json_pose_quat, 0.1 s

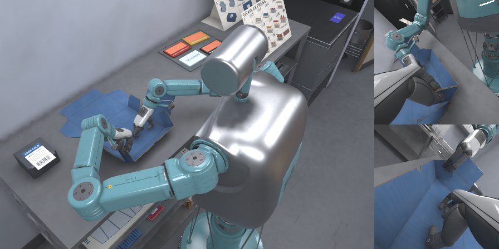R 475 -14 -1, 2 1 -100, 19 98 2, 29, tips 14 17 107, 16 79 108, 6 43 74. L 431 152 75, -6 12 -99, 2 99 12, 0, tips 15 -41 124, 21 -53 125, 3 -55 125. Base. Camera -160 666 1040, 35 -58 -73, -85 -53 2
{"right": {"position": [0.475, -0.014, -0.001], "rotation": [0.008, 0.094, 0.995, 0.007], "gripper": 0.029, "thumb": [0.014, 0.017, 0.107], "index": [0.016, 0.079, 0.108], "middle": [0.006, 0.043, 0.074]}, "left": {"position": [0.431, 0.152, 0.075], "rotation": [0.029, -0.008, -0.998, -0.059], "gripper": 0.000, "thumb": [0.015, -0.041, 0.124], "index": [0.021, -0.053, 0.125], "middle": [0.003, -0.055, 0.125]}, "base": [0.000, 0.000, 0.000]}

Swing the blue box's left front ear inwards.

{"right": {"position": [0.472, -0.017, -0.019], "rotation": [0.000, 0.090, 0.996, -0.002], "gripper": 0.032, "thumb": [0.013, 0.015, 0.109], "index": [0.015, 0.080, 0.111]}, "left": {"position": [0.450, 0.151, 0.068], "rotation": [0.042, -0.008, -0.997, -0.063], "gripper": 0.001, "thumb": [0.017, -0.060, 0.116], "index": [0.020, -0.042, 0.120], "middle": [0.004, -0.049, 0.122]}}
